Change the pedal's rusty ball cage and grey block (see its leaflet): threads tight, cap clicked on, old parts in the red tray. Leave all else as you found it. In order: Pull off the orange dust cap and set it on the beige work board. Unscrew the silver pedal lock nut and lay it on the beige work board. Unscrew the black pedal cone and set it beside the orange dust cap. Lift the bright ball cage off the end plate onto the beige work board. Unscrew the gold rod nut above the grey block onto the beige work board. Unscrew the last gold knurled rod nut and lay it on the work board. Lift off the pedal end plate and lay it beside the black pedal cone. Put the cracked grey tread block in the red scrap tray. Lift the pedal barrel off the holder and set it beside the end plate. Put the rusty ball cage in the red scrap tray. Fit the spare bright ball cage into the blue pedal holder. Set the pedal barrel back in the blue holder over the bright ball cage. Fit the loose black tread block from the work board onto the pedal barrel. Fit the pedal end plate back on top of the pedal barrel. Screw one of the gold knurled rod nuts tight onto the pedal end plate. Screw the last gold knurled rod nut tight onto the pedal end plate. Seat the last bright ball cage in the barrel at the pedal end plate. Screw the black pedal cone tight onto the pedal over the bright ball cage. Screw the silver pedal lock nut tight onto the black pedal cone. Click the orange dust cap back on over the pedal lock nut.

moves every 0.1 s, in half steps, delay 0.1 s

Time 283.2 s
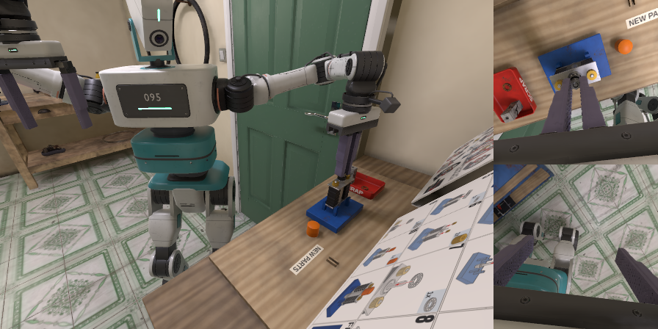C528 R387540375500600500400500504128e319495398 L562579382500600500412500453017e564521457

L500500500500414500500e500498497
L499500502500398500500
L498500499500394500500
L500500500500394500500
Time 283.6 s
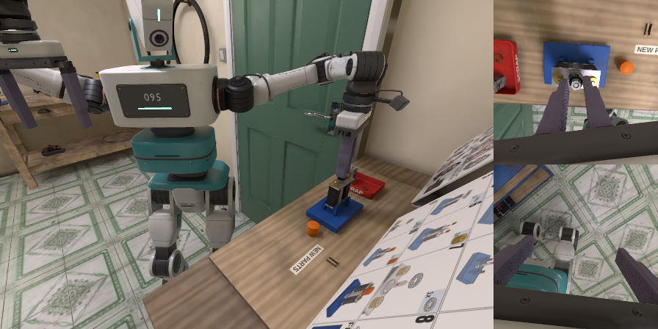C528 R387540375500600500400500504128e319495398 L562579382500600500456500410022e564519457

L500500500500394500500
L500500500500394500500
L500500500500394500500
L500500500500394500500e498494499
